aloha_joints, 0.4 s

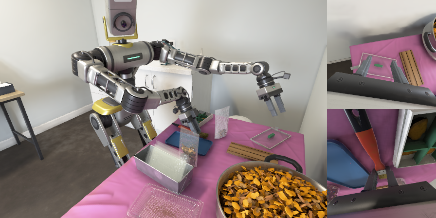R joints 70 -3 -103 88 39 -79 -85, 420 108 15, 50 6 -86, -13 99 0, 25. L joints 71 26 -47 41 60 -63 -11, 715 294 142, 56 -16 -82, -27 -96 0, 54. Torso joints 353. Base. Camera 845 -591 520, -62 66 -42, 74 67 -4
[1.231, 0.459, -0.828, 0.722, 1.041, -1.091, -0.187, 0.49, 1.215, -0.054, -1.792, 1.542, 0.677, -1.387, -1.492, 0.23, 0.353, 0.000, 0.000, 0.000]

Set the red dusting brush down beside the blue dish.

[1.231, 0.459, -0.828, 0.723, 1.041, -1.091, -0.187, 0.49, 1.215, -0.054, -1.792, 1.542, 0.677, -1.387, -1.491, 0.32, 0.353, 0.000, 0.000, 0.000]
